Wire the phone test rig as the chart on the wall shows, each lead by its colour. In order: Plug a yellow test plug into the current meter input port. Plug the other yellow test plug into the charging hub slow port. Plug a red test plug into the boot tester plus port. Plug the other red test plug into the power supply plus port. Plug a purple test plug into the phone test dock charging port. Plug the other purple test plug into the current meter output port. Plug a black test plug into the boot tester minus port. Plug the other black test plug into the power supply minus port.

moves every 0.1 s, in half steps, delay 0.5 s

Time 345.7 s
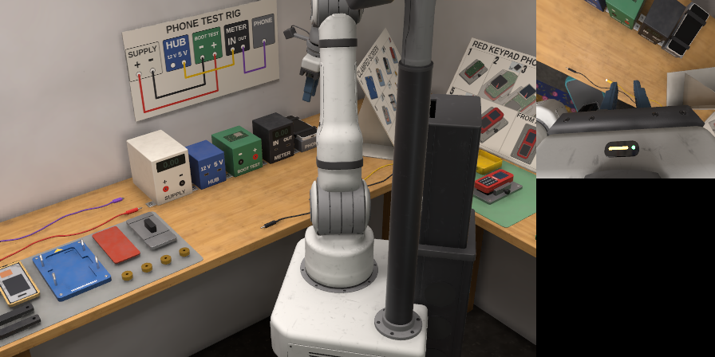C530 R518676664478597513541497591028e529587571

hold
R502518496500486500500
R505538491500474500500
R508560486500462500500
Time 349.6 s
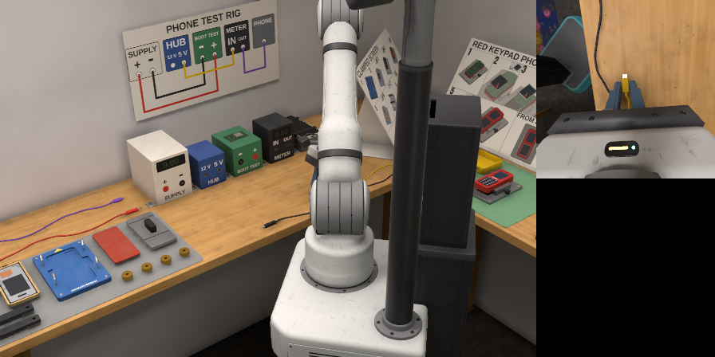C530 R522741645473594480442500581012e534607607

R514424512502502501500
R514410516500506500500
R502424530500526500500
R485454546500546500500
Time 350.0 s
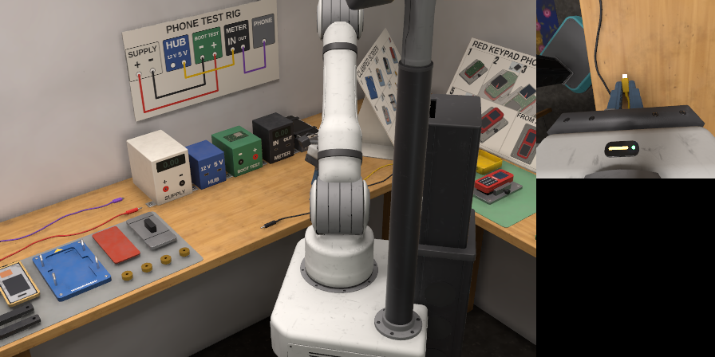C530 R522740645473594480442500581011e534607607

R472482553499558502500
R467494553499562502500
R467500553500562500500
R469500554500562500500
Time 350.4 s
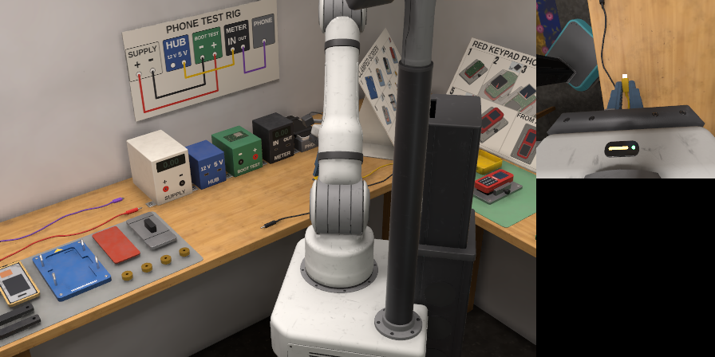C530 R524724648472594482445500583011e535600599

R469498554502562501500
R472498553502562501500
R470498552502562501500
R470500552500562500500
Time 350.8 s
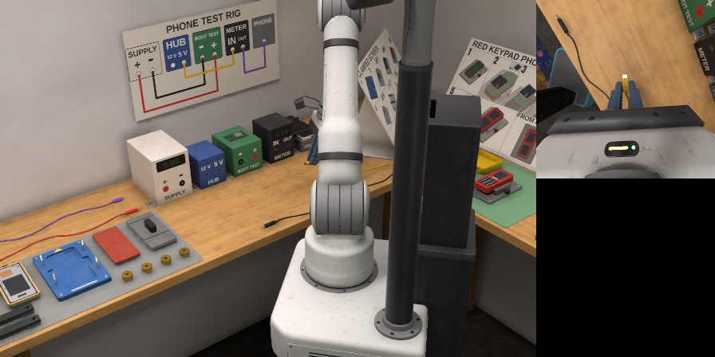C530 R519720659467594494484500599011e534599597

R472500553500562500500
R473500551500562500500
R473504551500560500500
R470510552502554501500
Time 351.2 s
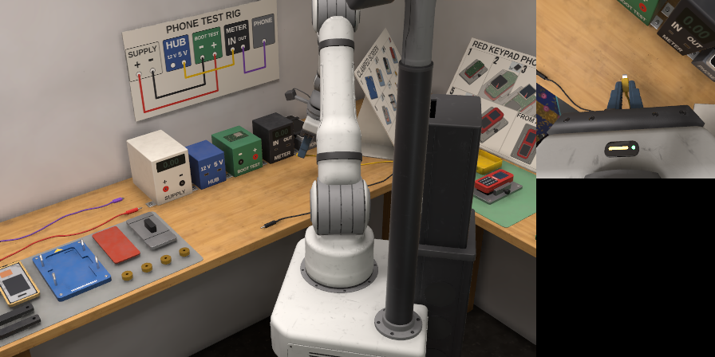C530 R512720670467594510528500596011e531600598

R472528548502536501500
R473544542500518500500
R479544532500508500500
R484532521
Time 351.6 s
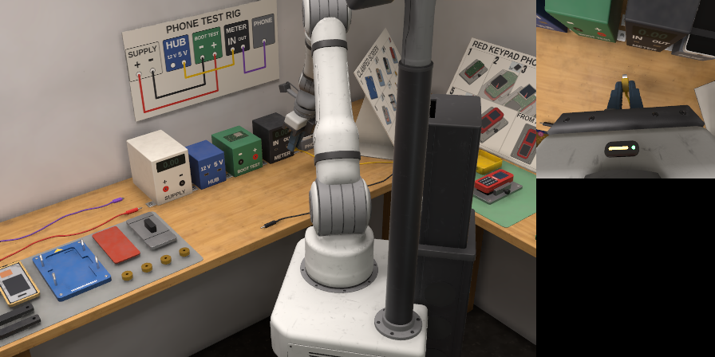C530 R506720681474594523566500575011e526601600

R494516511
hold
R500500500
hold
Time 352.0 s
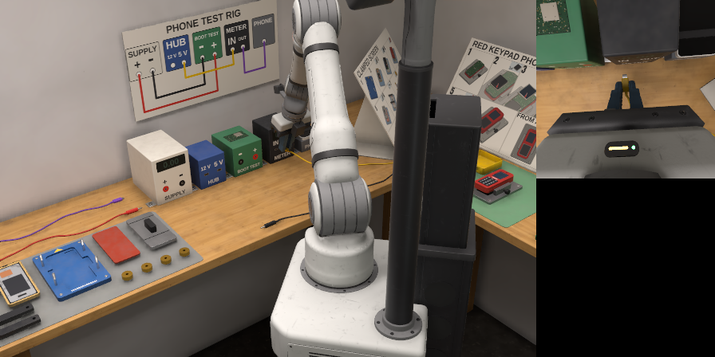C530 R501727691480594528581500558011e521606607

hold
R496500503498498499500
R494500506
R493500510
R494500508
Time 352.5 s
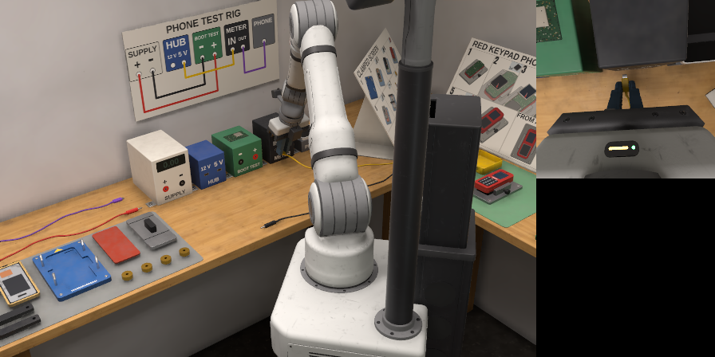C530 R499730693480594529582500557011e520610610

R493500510
R492498511
R493498510
hold
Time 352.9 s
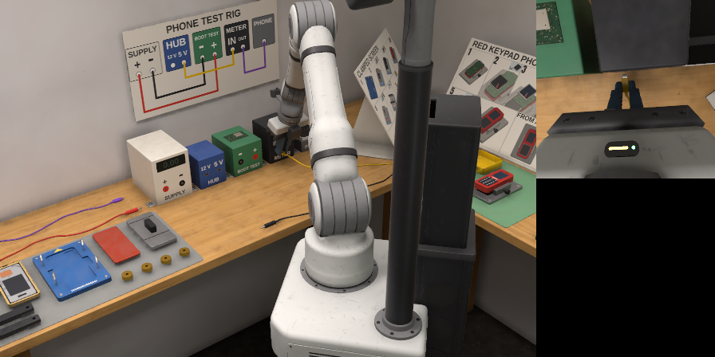C530 R499730694480594528582500558011e519610611

hold
R488500514504500502500
R484500521505500503500
R484500521
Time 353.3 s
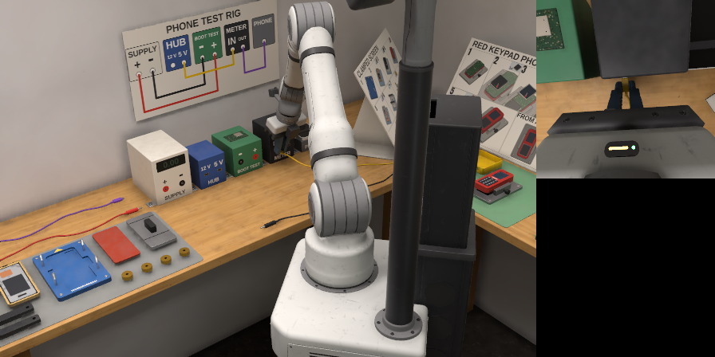C530 R498730695481594527582500558011e519612612

hold
R493498510504500502500
R496498503
R500498500502500501500
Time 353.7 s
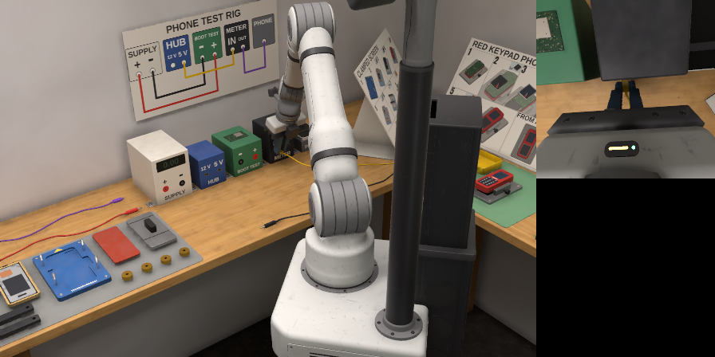C530 R497730696481594527582500558011e519612612

R501498498
hold
hold
R501498498500500500523
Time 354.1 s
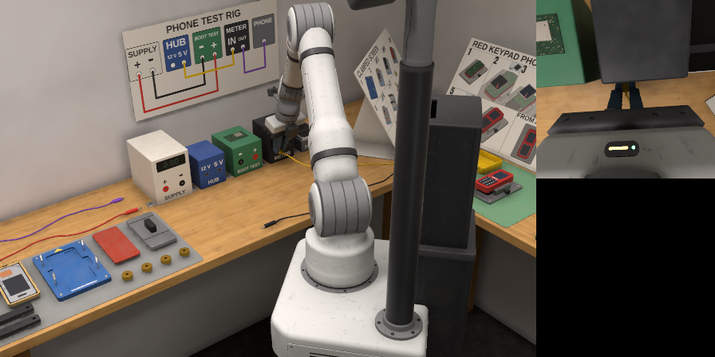C530 R497730696481594527582500558011e518612612

hold
hold
hold
hold
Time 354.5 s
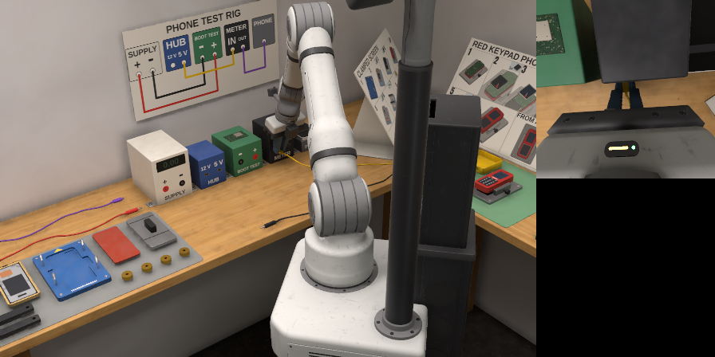C530 R497730696481594528582500558011e518612612

hold
R503488495
R506468489
R521450482500506500500
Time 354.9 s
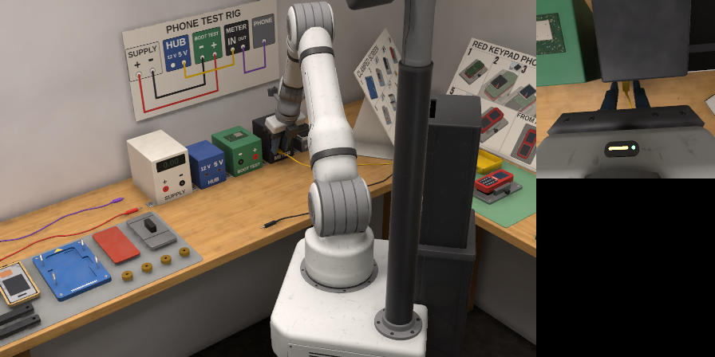C530 R497730695481594528582500558031e519612612

R545444472500518500500
R571456461500534500500
R592478456500548500500
R602498453500556500500
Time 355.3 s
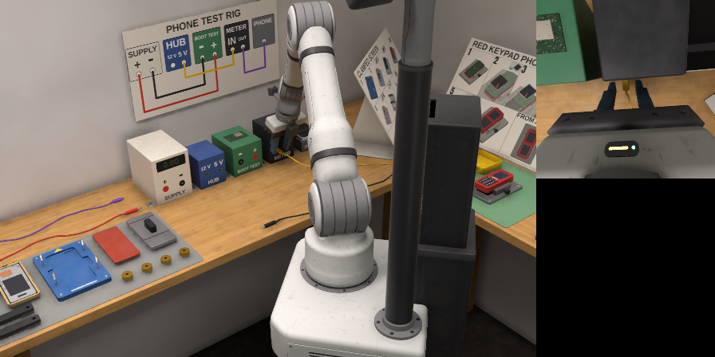C530 R497729695481594528582500558034e519611611

R607504453500560500500
R608504451501560498500
R608504451501560498500
R607504453500560500500
